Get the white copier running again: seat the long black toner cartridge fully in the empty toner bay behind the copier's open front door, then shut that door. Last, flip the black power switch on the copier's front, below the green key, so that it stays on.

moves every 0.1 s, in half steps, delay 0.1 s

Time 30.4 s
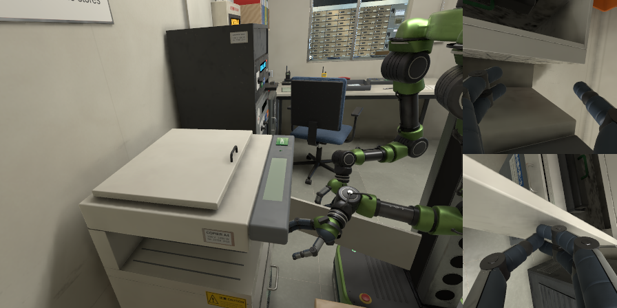C526 R586680462427563472431432526000t500496644i512504646m488504646e695632507 L539652390407534490511501401084t500550646i512447647m488451647e669631380

R419498417498502507500 Lt500495500i500504500m500505500
R410498425500502508500 Lt500495500i500504500m500505500
R403498435500504508500 Lt500495500i500504500m500505500
R398500445500504508500 Lt500495500i500505500m500505500
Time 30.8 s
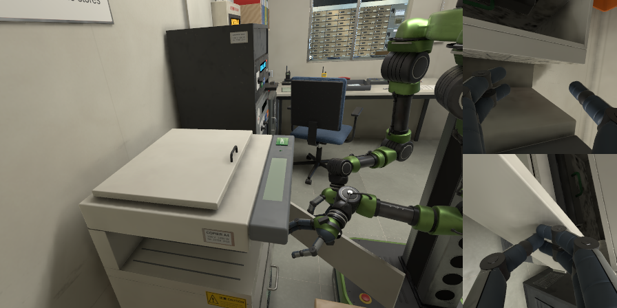C526 R572680448424559473435429528000t500496644i512504646m488504646e679635504 L539652390407534490511501401073t500545646i512452647m488457647e669631380

R394500454500504508500 Lt500495500i500505500m500505500
R392500467500504508500 Lt500495500i500505500m500505500
R392498478500504508500 L500500500t500495500i500505500m500505500
R403498490500504508500 L500508497t500495500i500505500m500505500
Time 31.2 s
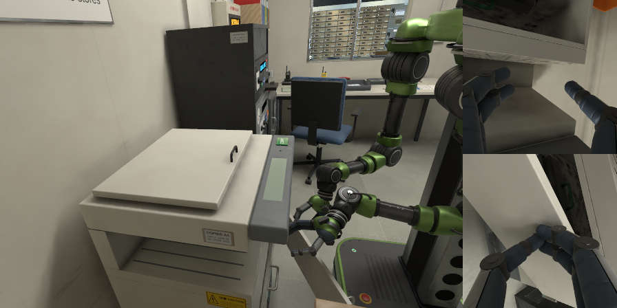C526 R554680441421555475439426530000t500496644i512504646m488504646e663636496 L539652390407534490511501401062t500539646i512457647m488462647e669631380

R418498497501504507500i500499500m500499500 L500520492500500503500t500495500i500505500m500505500
R442500500 L500542486500500508500t500495500i500505500m500505500
R463498502500502503500 L499564479500500511500t500495500i500505500m500505500
R492496500 L497590470498500516500t500495500i500505500m500505500
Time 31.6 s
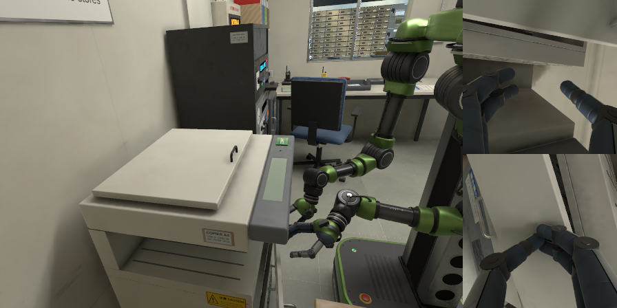C526 R540680440418553477443424531000t500497644i512505646m488505646e654635493 L538656388406532490511501401051t500533646i512463647m488467647e669631381

R517490498i500498499m500498499 L493606466498500516500t500495500i500505500m500505500
R547480497503502503500 L488612467498500516500t500495500i500505500m500505500
R568472499507504507500 L484604471498500516500t500495500i500505500m500505500
R568466511511508512500 L477580481500500511500t500495500i500505500m500505500
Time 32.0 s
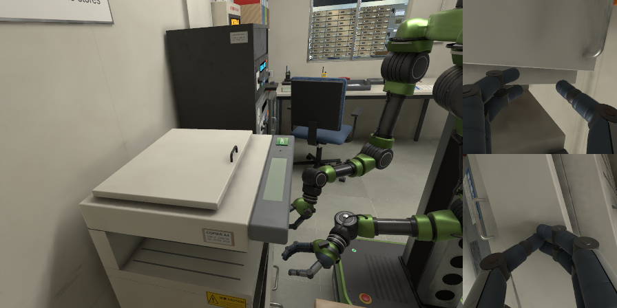C526 R543679440418552477443423531000t500496644i512504646m488504646e659635494 L537673383403523490511501401040t500528646i512468647m488473647e666632385

R554462526515510519500 L469556493t500495500i500505500m500505500
R533454546520514525500 L457532504500500503500t500495500i500506500m500505500
R517448561525516529500 L450518511t500495500i500506500m500505500
R502444572527518532500 L449508513t500495500i500506500m500505500
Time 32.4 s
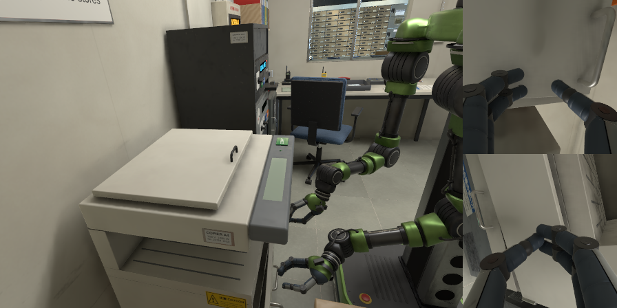C526 R551672444411544487454415526000t500496644i512504646m488504646e669636499 L531683382402519490511501401028t500522646i512474647m488479647e657634388

R493446578529520533500 L456504511t500495500i500506500m500505500
R489446582530520535500 L461500512t500495500i500506500m500504501
R488448580530520535500 L463500510t500495500i500506500m500502501
R488452575527518532500 L462498509t500495500i500505500m500501502
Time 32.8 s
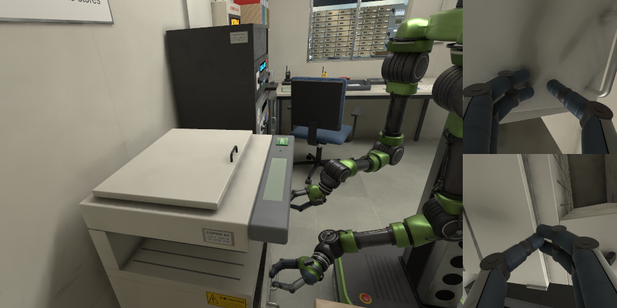C526 R550662458404527503473405515000t500496644i512504646m488504646e674636502 L525684384402519490511501401013t500516646i512482646m488489645e651635389

R490458565526516528500 L463496507t500495500i500503501m500500503
R491468549519512520500 L473498503t500495500i500504501m500501502
R496478534514510515500 Lt500495500i500503501m500500503
L497496500t500495500i500502501m500499503
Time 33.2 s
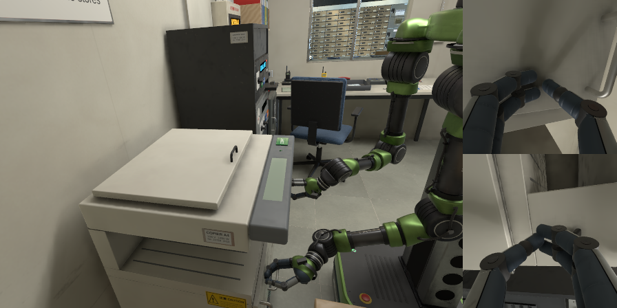C526 R548655469402512514489401503000t500496644i512504646m488504646e677635503 L520684385402519490511501401000t500510646i512490645m488496644e648636390

R498496507 L510494496t500496500i500502501m500499503
L530492491i500503501
L553492486i500504501
L570490484t500496498i500501499m500501500
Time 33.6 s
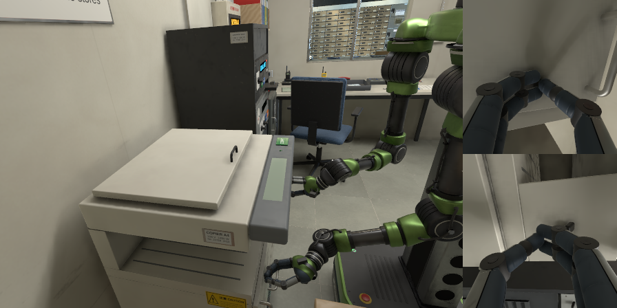C526 R548655470402509516491400501000t500496644i512504646m488504646e677635503 L521684384402519490511501401000t500507646i512492646m488496646e649635390

L573490481t500490495i500506497m500506497
L560490485t500485492i500509495m500511495
L541494489t500482490i500513494m500515493
L523496495t500489495i500508497m500509496
